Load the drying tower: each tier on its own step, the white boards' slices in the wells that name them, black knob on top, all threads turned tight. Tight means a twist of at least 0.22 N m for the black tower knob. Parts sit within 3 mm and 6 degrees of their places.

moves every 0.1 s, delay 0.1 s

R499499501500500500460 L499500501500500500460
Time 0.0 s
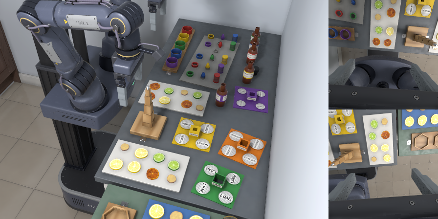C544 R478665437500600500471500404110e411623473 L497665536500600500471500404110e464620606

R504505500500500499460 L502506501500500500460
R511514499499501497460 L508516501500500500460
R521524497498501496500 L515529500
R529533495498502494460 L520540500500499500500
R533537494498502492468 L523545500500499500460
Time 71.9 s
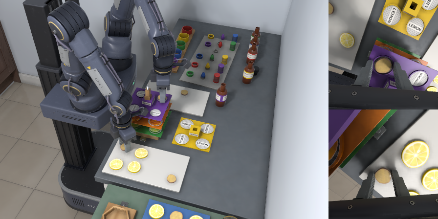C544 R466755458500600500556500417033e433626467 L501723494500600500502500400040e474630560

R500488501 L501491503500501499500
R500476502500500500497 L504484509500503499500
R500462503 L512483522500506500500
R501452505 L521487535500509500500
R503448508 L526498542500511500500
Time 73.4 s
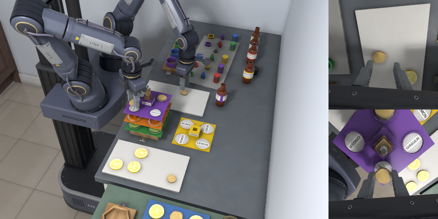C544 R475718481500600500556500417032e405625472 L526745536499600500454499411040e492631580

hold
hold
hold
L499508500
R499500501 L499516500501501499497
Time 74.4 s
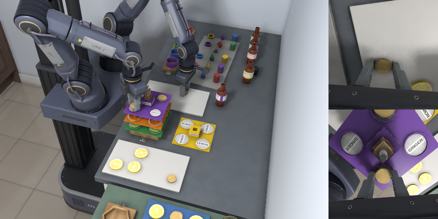C544 R475722480500600500556500417032e408624472 L527755538500600500452500413034e496635576

R499501501 L500499500500500500497
hold
R499498500
R501491498500502500500 L499499501
R504485494500505500500 L499499501500500500497
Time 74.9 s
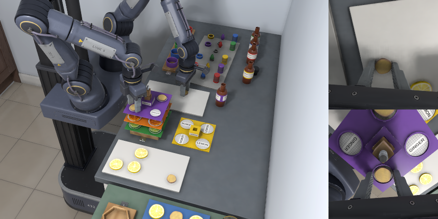C544 R475722480500600500556500417040e408624472 L527755538500600500452500413033e497635576

R510484484500510500500
R515487474499515500500
R518492469499518500500
R518497470500519500500
R517501472500519500500
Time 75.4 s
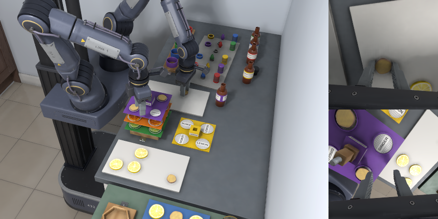C544 R483716468500600500534500406040e411624472 L527755538500600500452500413032e497635576

R516503473499518500500 L499498500
R515505474499519499500 L497489499
R515507476500519499500 L493478497
R514509477500518500500 L485468492
R514510477499519500500e527502499 L478461487
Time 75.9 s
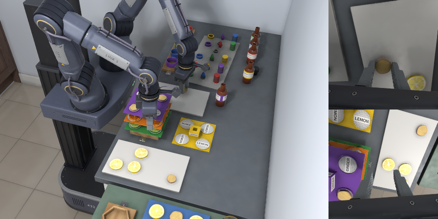C544 R492719454500600500499500400040e423624471 L525749537500600500452500412032e494633578

R513511479499519499500 L473460483
R513512479499519499500 L471460481
R513514478500519500500 L470463478
R513515479500518500500 L469465476
R513516480500518500500 L468469474
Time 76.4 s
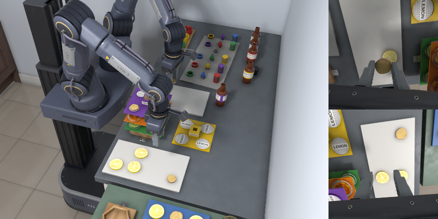C544 R499726441500600500464500407040e437626469 L510728526500600500452500413032e481625583

R512518479499519500500 L466471472
R512519479499519500500 L466477471
R513521479500519499500 L464481470
R512524479500518499500 L463490469
R511526480499517500500 L464498470
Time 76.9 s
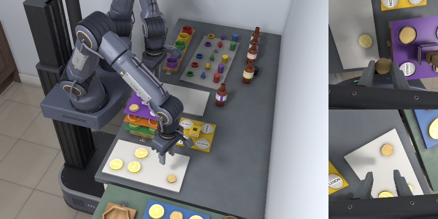C544 R506737429500600500434500425040e452632465 L492715510500600500452501412032e472623579

R510525484499515500500 L471505476
R507519489500510499500 L483509486
R503510495500505499500 L491507494
hold
R499499502499500500500
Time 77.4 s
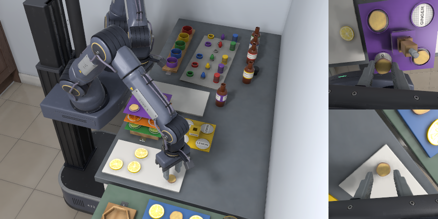C544 R510748422500600500420500440040e462640461 L481718500500600501452501412032e469625570

hold
hold
R500507500 L500506501
R500515500 L500512501
R500517500 L500513501
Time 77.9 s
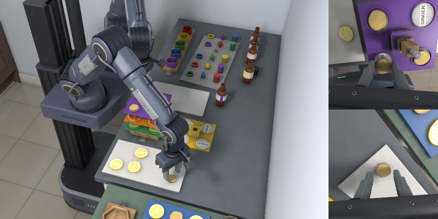C544 R510750422500600500420500439040e463640461 L481720500500600500452500412032e469625570

R499513501 L499510501
R499506502 L499505502
hold
hold
R500499501500500500497 L499499501499500500508
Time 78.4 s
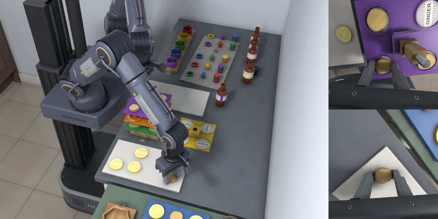C544 R510755422500600500420500439040e465643459 L481723500500600500452500412032e470626568

hold
R499499501
hold
hold
R499499501500500500497
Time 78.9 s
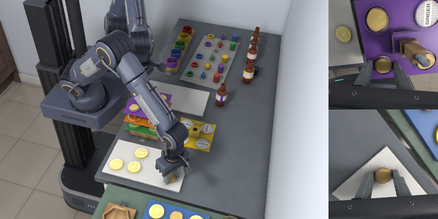C544 R510755422500600500420500439037e465643459 L481723500500600500452500412040e470626568

hold
R500499501500500500497
hold
hold
R499497502500500500497 L500499501
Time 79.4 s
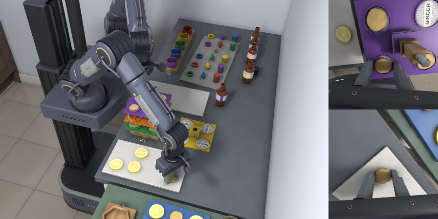C544 R510755422500600500420500439033e465643459 L481723500500600500452500412040e470626568

R498488505 L501493502
R497478510 L505488505500499500500
R494468522 L514488514500498500500
R492463532 L524491524500497500500
R491461538 L529494533500496500500
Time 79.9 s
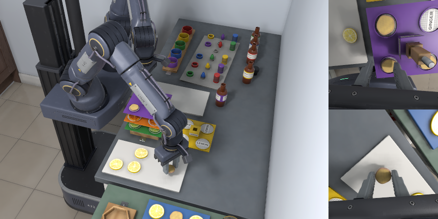C544 R509744429500600500420500439032e461638463 L486719504500600500453500412040e470625571

R491461539 L529497538500495500514
R490462540 L529500541500494499500
R489464540500500500500 L528502542500494499500
R488466543 L528506542500495500500
R487469545 L528511540500495500500
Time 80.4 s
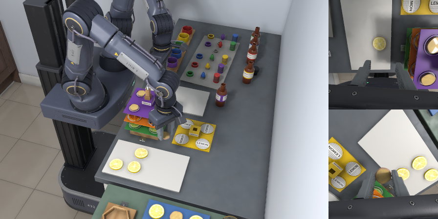C544 R504724450500600500420500439032e443625473 L502719525500600499462500407054e473622586

R485476546 L529516536501495500500e506501508
R483484546 L528520532501495500500
R485496537 L522519522500496499500
R489505525 L514515513500498499500
R493506513 L507509506
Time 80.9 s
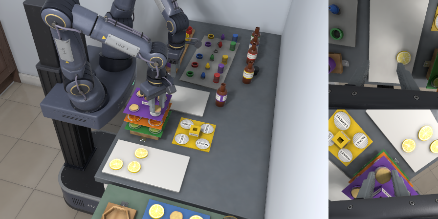C544 R496716472500600500420500439032e427622476 L516728541500600500470500405054e478623591

hold
hold
hold
hold
R500506501
R500512501
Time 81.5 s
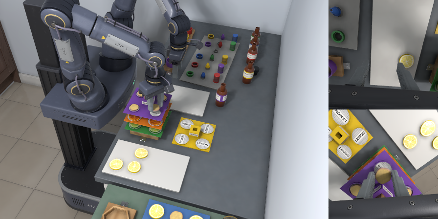C544 R495718474500600500420500439032e426622476 L517730542500600500470500405054e479623591

R500513501
R500510500500500500508
R499505500
hold
hold
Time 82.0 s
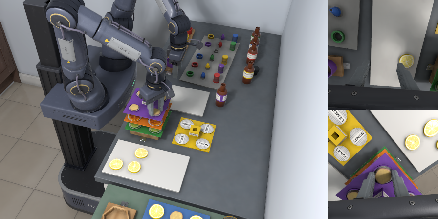C544 R496723474500600500420500439036e430622476 L517730542500600500470500405054e479623591

R499498501 L500499499
R499492499500498500500 L502498490
R498485496500495500500 L505497480
R495483489500490499500 L508501466
R493485483500485499500 L511505455
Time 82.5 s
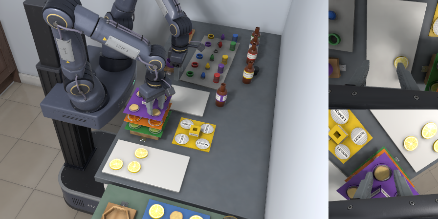C544 R495719473500600500424500435040e428622476 L519729535500600500470500405054e480624587

R491490480500483500500 L512508451
R491493480500482501500 L513509450
R490497481500482500500 L514510450499499500500
R490500482500482500500 L514510450
R490503483499482500500 L513509451
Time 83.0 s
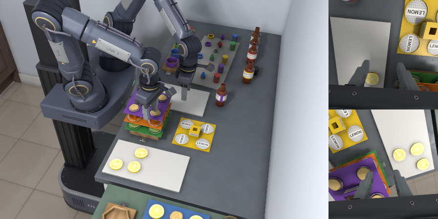C544 R490715462500600501448501414040e421623473 L526735508500600500471500404054e488634566

R491505484499482500500 L513509450
R492508486500482500500 L513510452
R492510486500481500516 L512511453
R492511488500482500500 L509511465
R492512489500482500500 L506511478
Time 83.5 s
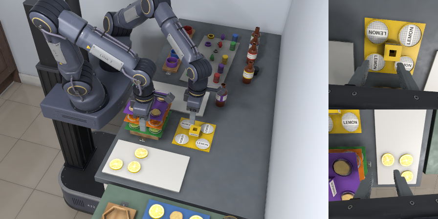C544 R486720453500600500481500402040e420623472 L533741482500600500471500404054e494651545

R493512490500482500500 L503507491
R493514490499482500500
R493515491499482500500 L500499501
R493516491500482500500 L500499501500500500500
R494518491500482500500
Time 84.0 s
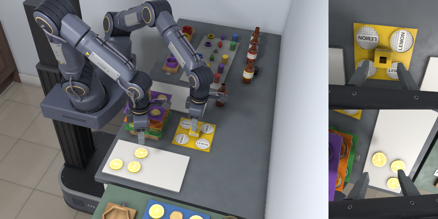C544 R482728447500600500515500401056e423623472 L534743477500600500471500404054e495658540

R494518492500482500500 L499499501
R494520493500482500500
R495521492500483500500
R496519494500486500500
R497514497499490500500
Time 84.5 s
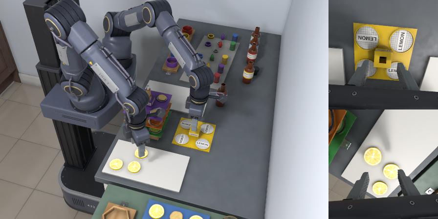C544 R480739442500600501546501411056e431625469 L534743477500600500471500404054e495658540

R498507500
R499502501500499499500
hold
R499498501500500500500
hold
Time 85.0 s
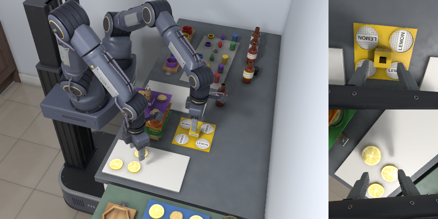C544 R479742441500600500552500414056e433625468 L534743477500600500471500404054e495658540

hold
R500499501 L499507502
L499514502
L499519502500501500500
L499519501500501500493
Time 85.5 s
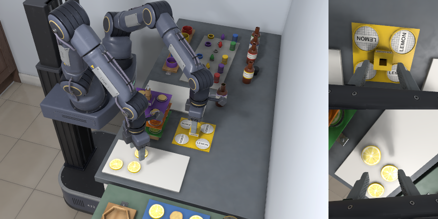C544 R479742441500600500552500414056e434625468 L534747477500600500471500404054e496659540

L499516501
L500512501
hold
hold
L499499501
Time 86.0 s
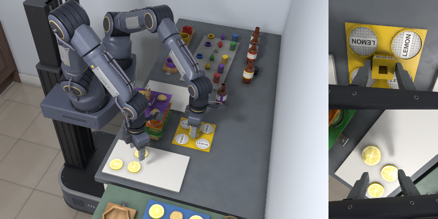C544 R479742441500600500552500414056e434625468 L534754478500600500470500405047e497662538

L499499501500500499460
L499499501500500499460
L500499501500500500490
L500499501500500500490
L499493501500500500490
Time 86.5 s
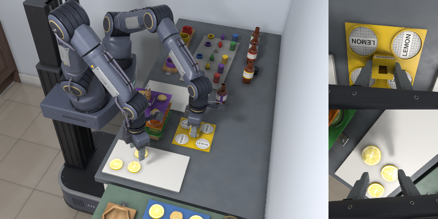C544 R479742441500600500552500414056e434625468 L534754478500600500470500405040e497662538

L499481501
L498466501
L497454502
L495446502
L492446503
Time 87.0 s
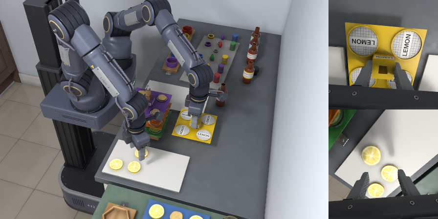C544 R479742441500600500552500414056e433625468 L534738478500600500470500405040e495657541

L490445503
L487446504
L483448504
L480450505
L474453507
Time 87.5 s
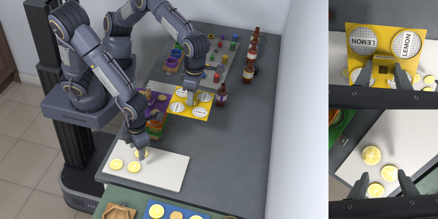C544 R479742441500600500552500414056e434625468 L527709479500600500470500405040e488646546

L466457509
L459467510
L453477511
L448490512
L447502512
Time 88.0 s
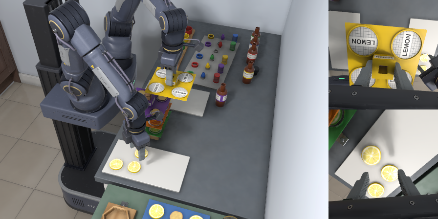C544 R479742441500600500552500414056e434625468 L506692483501600500470500405040e477634555

L455509510
L467511508
L481509505
L492504503
hold
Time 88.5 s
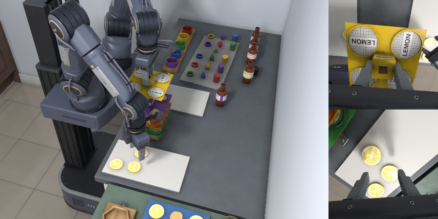C544 R479742441500600500552500414056e434625468 L488697487500600500470501405040e468627562

L500498502499499500500
hold
L499499501500500500500
L499503501
L499508501
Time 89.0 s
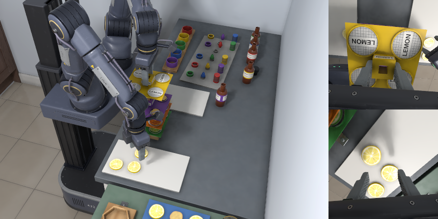C544 R479742441500600500552500414056e434625468 L488697487500600500471500404040e468627563

L500511502
L500511502
L499510501
L499510501
L499508501
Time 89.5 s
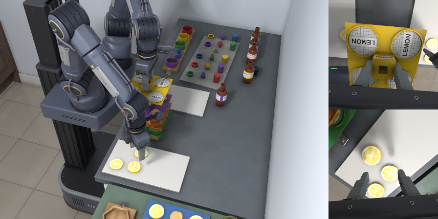C544 R479742441500600500552500414056e434625468 L488703487500600500471500404040e468628562

hold
hold
hold
L499507501
L499514501
L499515501
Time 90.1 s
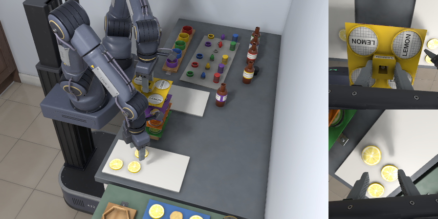C544 R479742441500600500552500414056e434625468 L488705487500600500471500404040e468628561

L500511501500500500513
hold
L499501501
hold
L499498502
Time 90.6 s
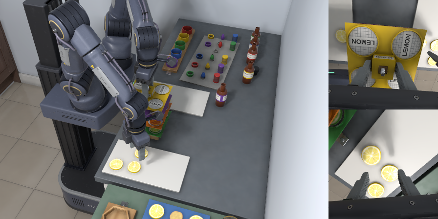C544 R479742441500600500552500414056e434625468 L488711487500600500471500404053e469629560

R500495505 L500489503499501500500
R502493509 L501479505499502500500
R504501517 L504470514500504500500
R505512522e514501505 L508467525500507500500
R505516520 L513473535500509500500
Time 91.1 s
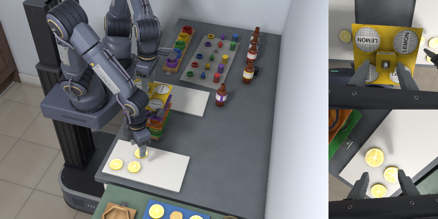C544 R480741445500600500552500414056e433625469 L489703490500600500468500405053e469627564

R504515514 L516485542500510500500
R501508507 L516503542500511500500
L516518540500512500504
R499499501 L515529537501513500500
L513535533501513499500
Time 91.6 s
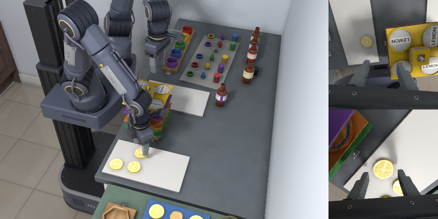C544 R482747451500600500552500414056e439626470 L498700510500600499449499414053e471622582

L512539530500512499500
L511541527500512500500
L509543524500512500500
L508543522500511500500
L507544522500510500500
